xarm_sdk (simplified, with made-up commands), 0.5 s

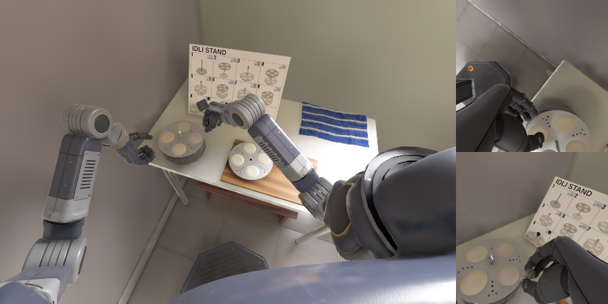R 536 -95 183, 9 43 -90, 98 -17 2, 10, tips 16 35 124, 22 60 125, 4 59 125, -12 54 122, -28 56 109. L 532 112 182, 51 -60 -61, 34 -51 79, 27, tips 15 -26 125, 21 -67 126, 4 -67 125, -13 -68 121, -28 -70 109. Base. Camera 99 -23 710, 50 -17 -85, -32 -95 0
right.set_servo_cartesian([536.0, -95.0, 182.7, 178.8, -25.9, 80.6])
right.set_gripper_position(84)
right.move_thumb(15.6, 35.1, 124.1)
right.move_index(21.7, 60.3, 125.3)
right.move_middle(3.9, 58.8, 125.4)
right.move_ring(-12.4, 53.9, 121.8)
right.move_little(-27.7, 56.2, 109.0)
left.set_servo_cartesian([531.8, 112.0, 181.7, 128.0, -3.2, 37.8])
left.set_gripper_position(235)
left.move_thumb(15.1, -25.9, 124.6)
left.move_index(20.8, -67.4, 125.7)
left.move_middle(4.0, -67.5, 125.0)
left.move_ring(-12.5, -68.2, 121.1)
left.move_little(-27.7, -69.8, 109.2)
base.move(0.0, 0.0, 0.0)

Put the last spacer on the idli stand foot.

right.set_servo_cartesian([583.5, -5.2, 175.0, 177.8, -25.5, 76.6])
right.set_gripper_position(0)
right.move_thumb(15.9, 45.9, 120.5)
right.move_index(21.0, 54.3, 123.3)
right.move_middle(4.3, 54.4, 123.7)
right.move_ring(-12.4, 53.6, 121.6)
right.move_little(-27.6, 57.0, 108.9)
left.set_servo_cartesian([531.8, 112.3, 181.6, 127.9, -3.2, 37.8])
left.set_gripper_position(233)
left.move_thumb(15.2, -26.1, 124.6)
left.move_middle(4.0, -66.8, 124.7)
left.move_ring(-12.5, -67.7, 121.6)
left.move_little(-27.7, -69.4, 109.3)
base.move(0.0, 0.1, 0.0)
